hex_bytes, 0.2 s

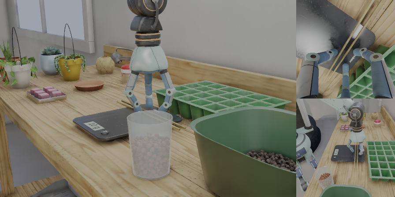R -2 251 848, 0 100 0, 84 0 54, 47, tips 0 -32 146, 27 16 147, -27 16 147. Camera 289, -1 26 96, 100 3 0

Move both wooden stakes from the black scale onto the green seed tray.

7F8805846800800800AAD800800800800800800800800800
